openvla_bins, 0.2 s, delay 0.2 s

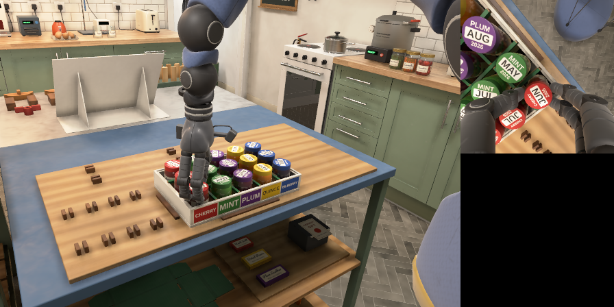R -78 80 838, -5 90 43, -20 41 -89, 43, tips 0 -34 176, 15 33 178, -15 32 178. Base. Camera 525, 5 -90 -43

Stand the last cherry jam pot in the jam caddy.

135 106 109 128 128 128 122 128 120 128 128 135 128 128 136 128 128 128 128
